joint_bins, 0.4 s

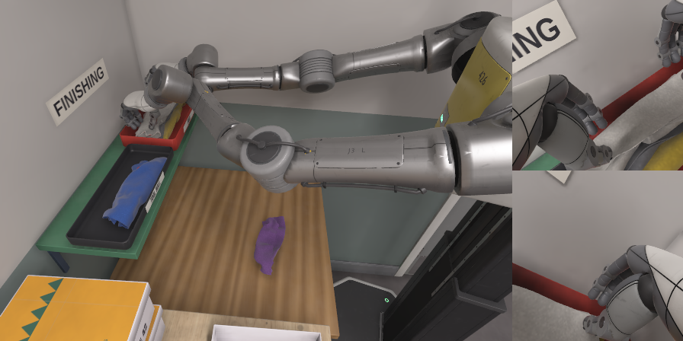R joints 68 9 -31 29 9 -32 40, 975 -123 396, 41 5 -91, 91 2 41, 22, tips 15 31 134, 24 70 135, 7 70 135, -11 70 131. L joints 68 14 -48 49 27 -52 57, 912 37 392, 20 -18 -96, -98 -6 -19, 24, tips 15 -31 135, 25 -71 136, 7 -71 136, -11 -71 132. Torso joints 939. Base. Camera 363 647 885, 22 -71 -66, -94 -33 4

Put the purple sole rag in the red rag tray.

131 130 130 139 129 108 125 64 128 127 128 128 130 128 128 128 128 128 130 128 129 133 134 139 137 122 122 78 127 132 128 128 124 128 128 124 128 128 124 128 128 128 128 128
